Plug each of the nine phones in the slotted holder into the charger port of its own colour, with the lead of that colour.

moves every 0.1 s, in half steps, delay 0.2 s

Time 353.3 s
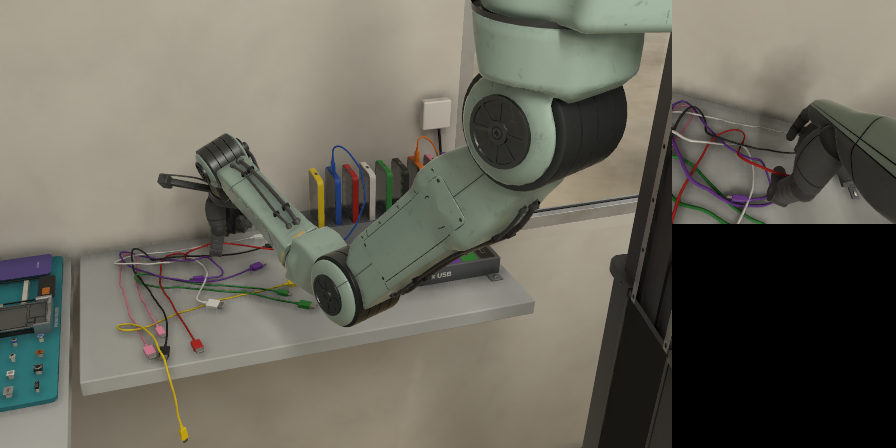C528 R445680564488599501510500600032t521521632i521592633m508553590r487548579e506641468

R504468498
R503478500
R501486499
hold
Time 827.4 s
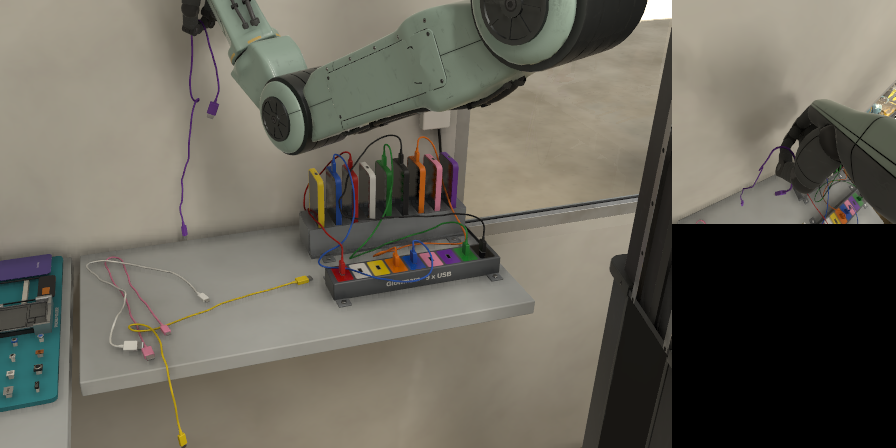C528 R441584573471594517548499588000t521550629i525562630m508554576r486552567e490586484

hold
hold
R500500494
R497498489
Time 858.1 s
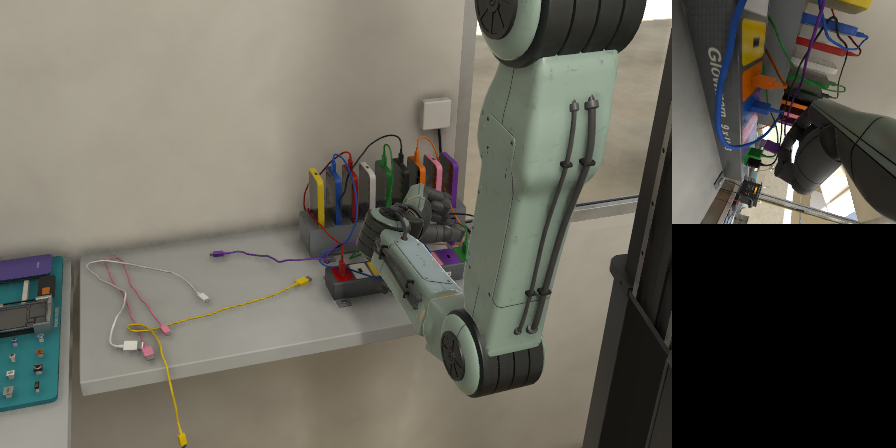C528 R554668556586537536466489593000t523549629i525563631m508554575r486551567e544637426

Rt502515491i503485490m500501498r500501499
Ri503486491m500500501
Rt502515491r500500501
Rm500499502
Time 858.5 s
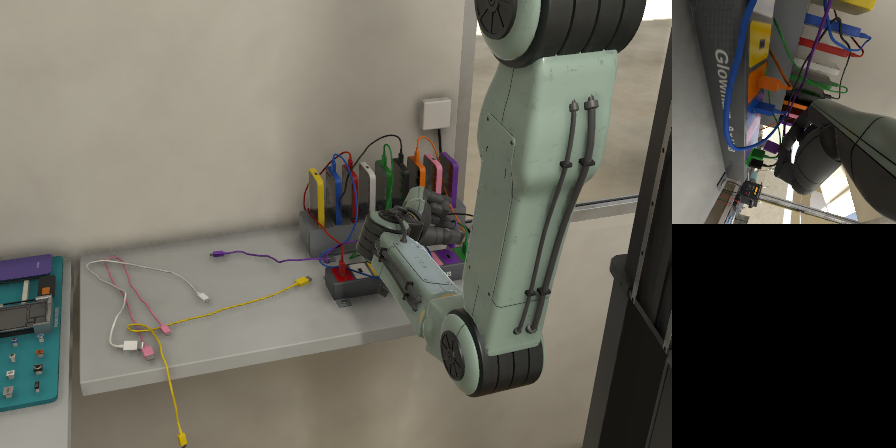C528 R554669556586537536466489593000t523548629i525563631m508555573r486553566e544637427

hold
R500500500499506499500
R499500499498516496500m500500501
R496502499498524493500t502517490i503484489
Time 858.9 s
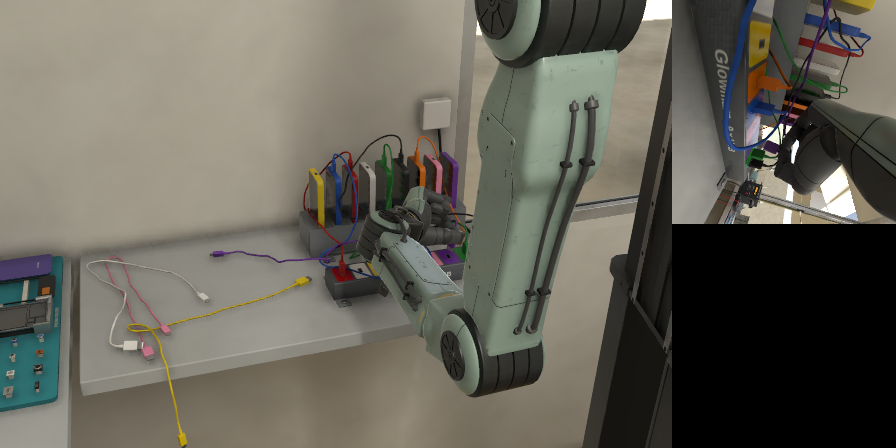C528 R554669556586537535466490594000t522548629i525563631m508554575r486552567e544637427

R494502500498530490500r500499501
R494500500498532490500t503519488i504482487
R494500500497528492500t503522485i504479484
R496500499497518495500t504525483i505477482
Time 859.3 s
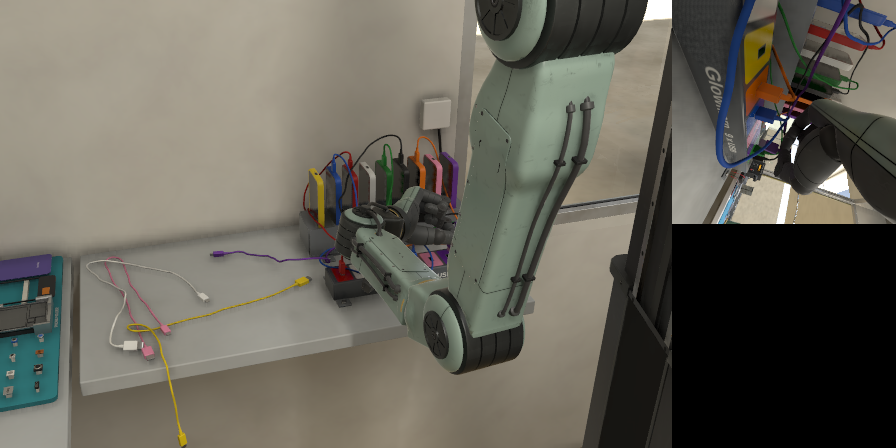C528 R553669555593532518484492598000t523548629i526563631m508554576r486552567e540636435

R499500499499508499500t505527480i506475479
Ri506475480
Rt504523484i505478483m500500498r500501498
Rt503520488i504481487m500501497
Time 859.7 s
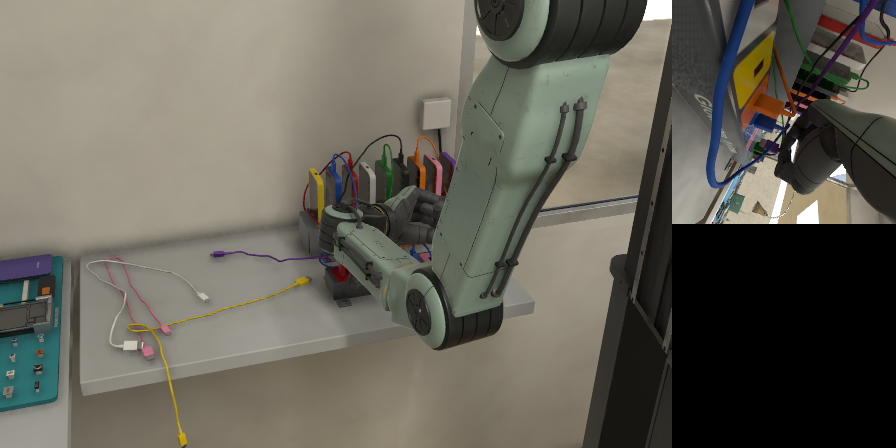C528 R553669554595529506495494600000t522549629i525563631m508554576r486551567e535633443

Rt502516491i503485490m500501498
Rt502515491i503486491
Rm500499502r500500501
hold
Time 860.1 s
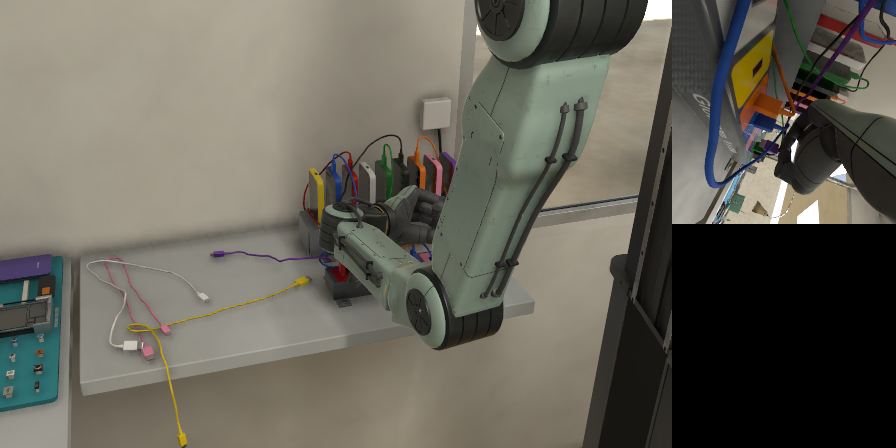C528 R553669555595529506495494600000t522548629i525563631m508555573r486552566e535633443

hold
R500506500
R499510501
R499510501
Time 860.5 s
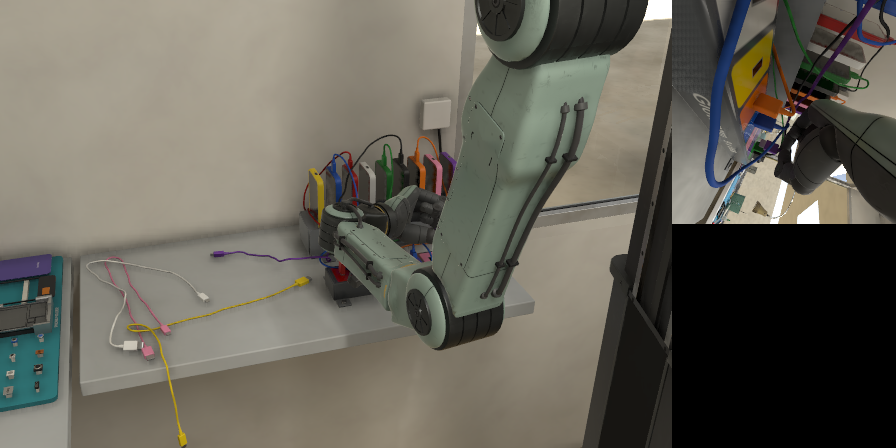C528 R553669554595529506495494600000t522548629i525563631m508554575r486552567e535633443

R500510500
R500508500
R500506500
R499508499
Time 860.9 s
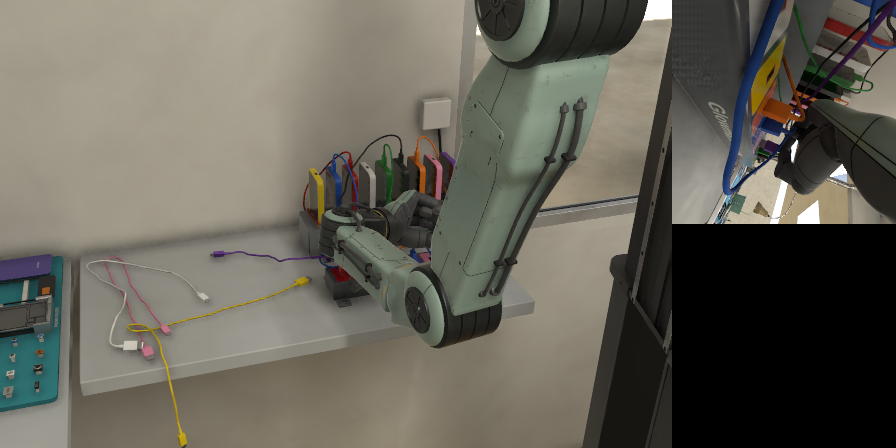C528 R553671555595529506495494600000t522548629i525563631m508554575r486552567e535633444

R499510499t503517490i504484489
R499508499t503519488i504482487r500499501
Rt504522485i505479484
Rt504525483i505477482
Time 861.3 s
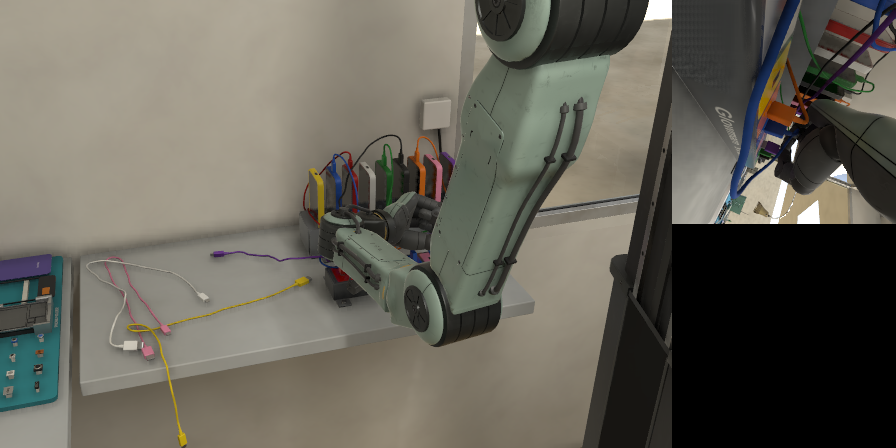C528 R552672555595529506495494600000t522548629i525563631m508554575r486552567e535633445

Rt505527480i506475479
Rt506529478i507472477
hold
R501508499
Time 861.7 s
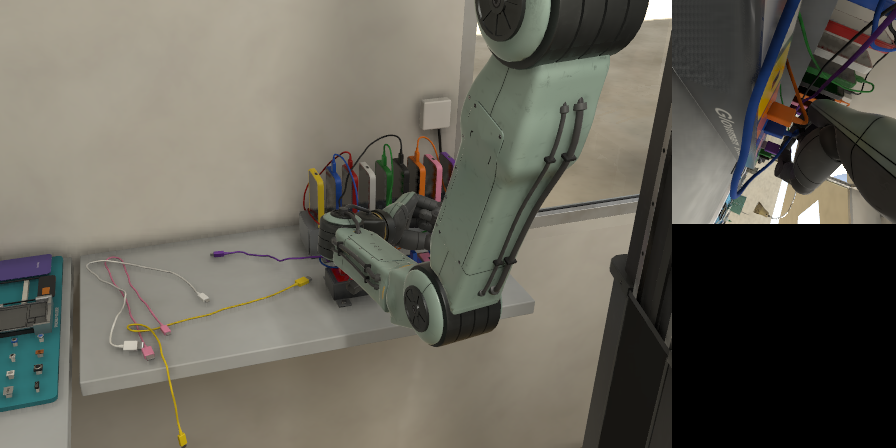C528 R552672555595530506495494600000t523549629i525563631m508554575r486551567e535633445

R500512497
R499518499
R499524499
R501524499
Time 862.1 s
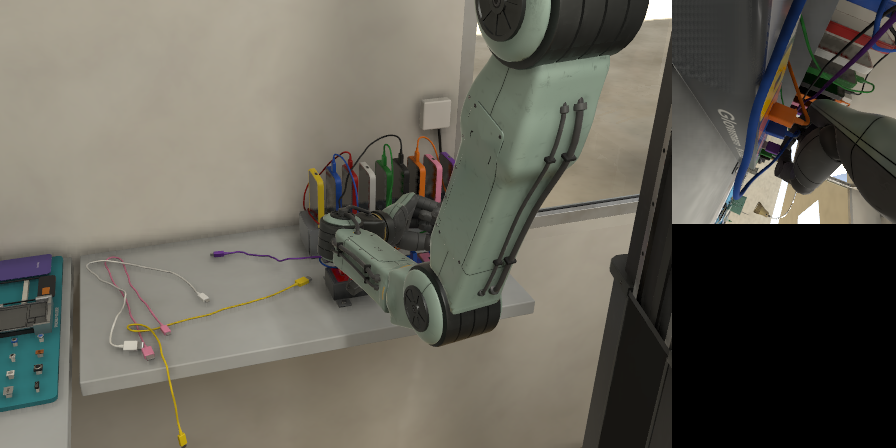C528 R552673555595530506495494600000t522549629i525563631m508554575r486551567e535633445

R503524497
hold
hold
R501508499t505525481i506476480m500500502r500500501
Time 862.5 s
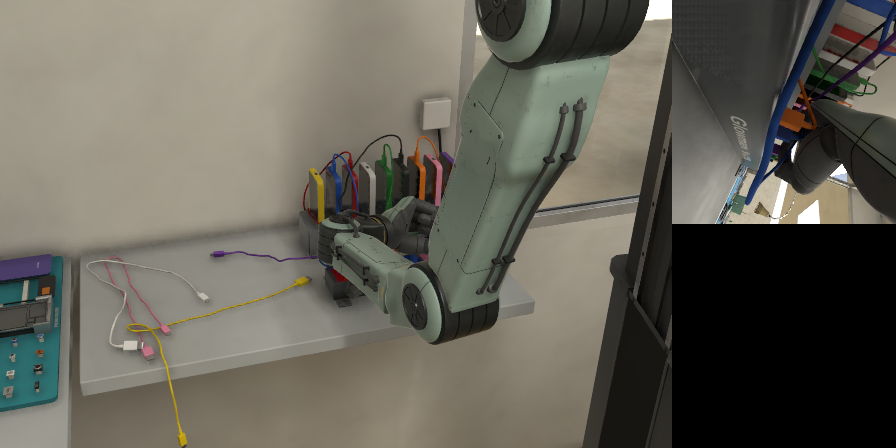C528 R552674555595529507495493600000t522549629i525563631m508554575r486551568e534632446

R500500500500500500500t502510492i502493492m500499506r501498505
R500498500t500487499i498514499m500498511r501497509
R500498500t500479502i497522500m500499507r500500508
R500496500t500476503i497524501r500499507
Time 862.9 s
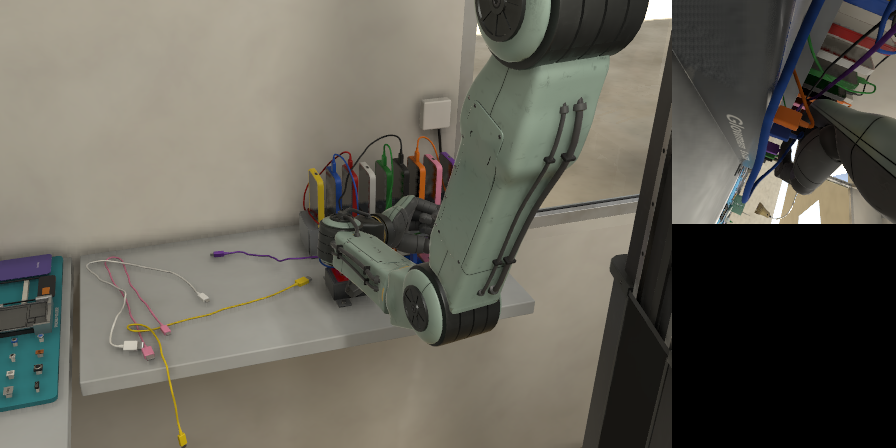C528 R552674555595530507495493600000t522548628i525564630m508553579r486550570e534633445

R500494500t500485502i498519500m500500503r500499504
R497494500t500496499i499513500m500500505
R494494500i499509500
R492492500t500502499i499505501
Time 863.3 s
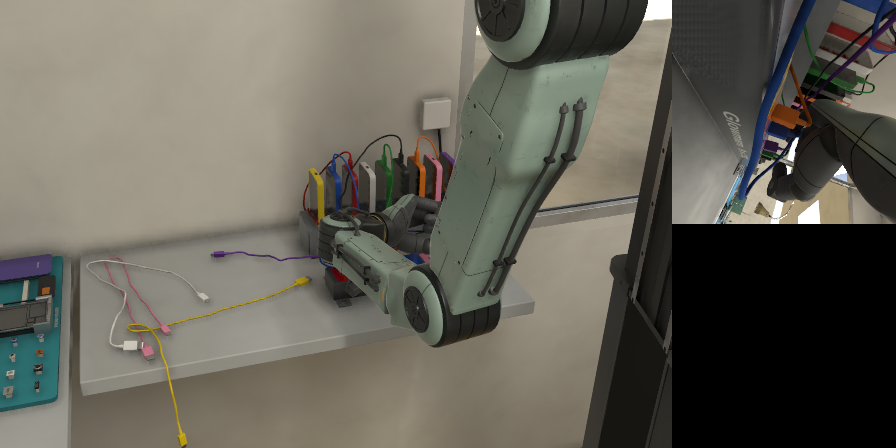C528 R552673554595530507495493600025t522525630i523587629m508552586r487548579e535633445

R486490498i499503501
R479486497i499502501
R473480495i499501502
R467474492i500499501
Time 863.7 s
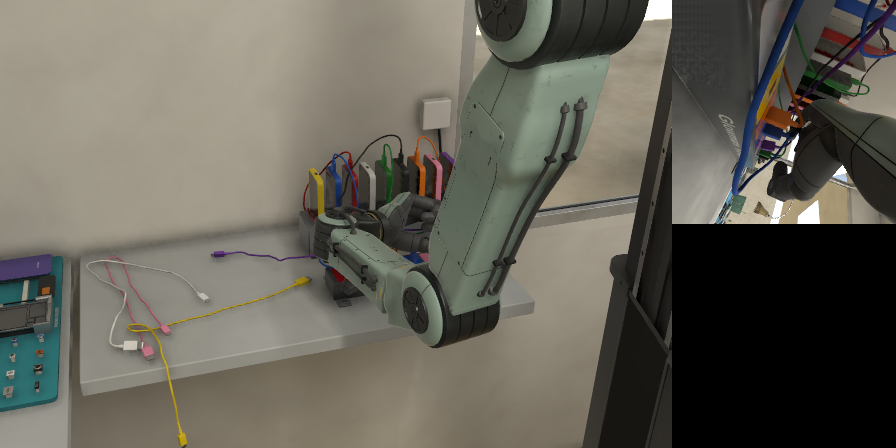C528 R550672554595530507495493600025t522527629i522590629m508552589r487548579e534633444

R464472489i501495500
R467468489i501494500
R471470490
R480478493i500498500
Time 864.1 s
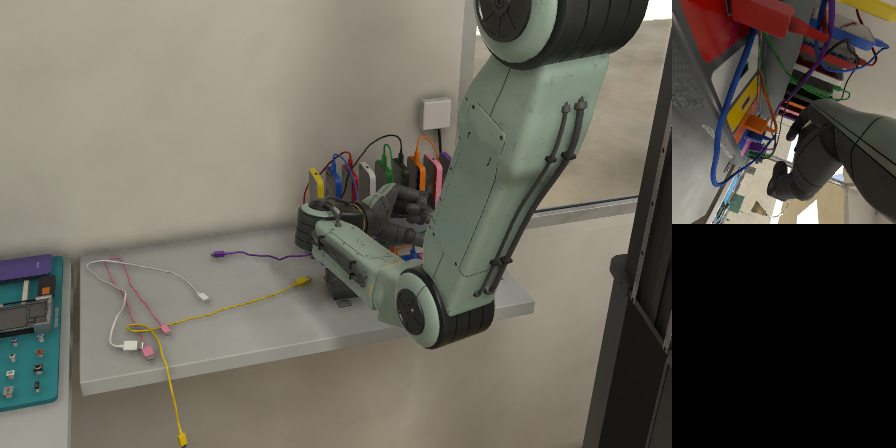C528 R542666552595530507495493600024t522527629i522588631m508552589r487548579e532633444

R487484497
R493492499
hold
hold
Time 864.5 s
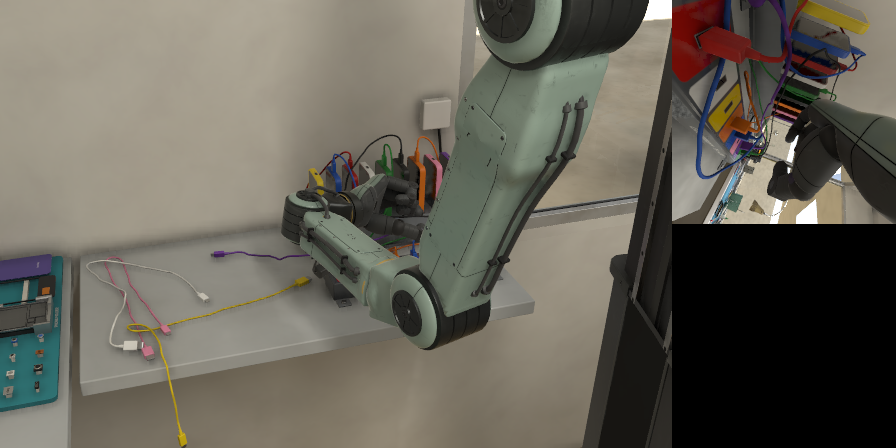C528 R538661551595530507495493600022t522528629i522585631m508552589r487548579e531632443

R491492498499500504500t500501500i500498500
R480482496499500510500t500504500i501495500
R461474492500498518500t500508500i501491500
R444470491499498526500t500510500i501495500
